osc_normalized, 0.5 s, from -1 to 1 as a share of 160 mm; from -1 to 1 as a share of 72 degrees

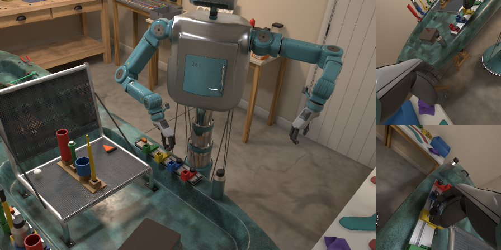R 358 -108 59, 0 0 -100, 64 77 0, 20, tips 15 27 124, 24 63 125, 6 63 125. L 364 459 248, -24 20 -95, -73 61 31, 40, tips 15 -19 124, 24 -74 125, 6 -74 126. Base. Camera 1637 217 1066, -82 -15 -55, -22 97 6

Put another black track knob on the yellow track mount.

[0.012, -0.009, -0.072, -0.004, -0.004, -0.004, 0.88, 0.000, 0.000, 0.000, 0.000, 0.000, 0.000, 0.000, 0.000, 0.000, 0.000, 0.000, 0.000, 0.000, 0.000, 0.000, 0.17, 0.000, 0.000, 0.000, 0.000, 0.000, 0.000, 0.000, 0.000, 0.000, 0.000, 0.000, 0.000]
